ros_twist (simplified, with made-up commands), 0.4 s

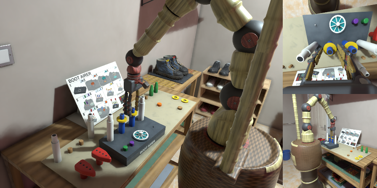R 493 60 162, -1 0 -100, 3 100 0, 59. Camera -84 816 741, 51 -73 -45, -80 -60 6

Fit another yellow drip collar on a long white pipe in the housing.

twist: {linear: {x: -0.003, y: 0.001, z: -0.001}, angular: {x: 0.00, y: 0.00, z: 0.00}}
gripper: {position: 0.064}
